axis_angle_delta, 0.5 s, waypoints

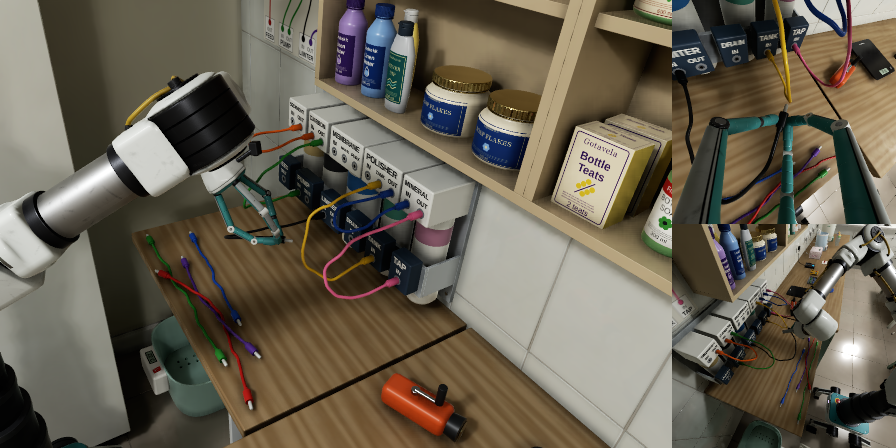R 557 -139 174, 44 -46 -77, -80 -59 -10, 8, tips 0 -15 198, 8 5 197, 1 6 193. Base. Camera 126 -899 780, 51 67 -54, 82 -57 8

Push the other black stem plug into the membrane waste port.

position: 5.9 3.2 5.0; rotation: 0.02 -0.03 1.00 23.6; gripper: 1.3; thumb: 0.0 2.2 -0.8; index: -2.2 -1.4 -1.1; middle: 1.3 -1.5 -0.7
base: -0.1 -0.1 0.0
